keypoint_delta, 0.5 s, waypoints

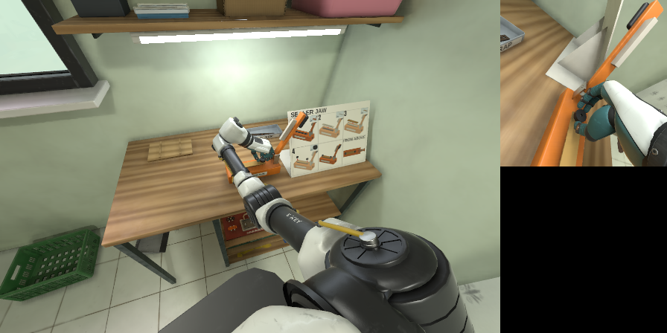R 68 564 580, 14 99 2, 97 -14 18, 24, tips 14 26 124, 24 66 125, 6 65 125, -10 42 56, -22 41 51. Base. Head -34 45. Camera 1449, 1 73 68, 100 -2 0

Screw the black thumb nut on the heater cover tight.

R512495486503501488457500563t501498500i500504500m500505500r500499504l500499503 B500500500 E501500
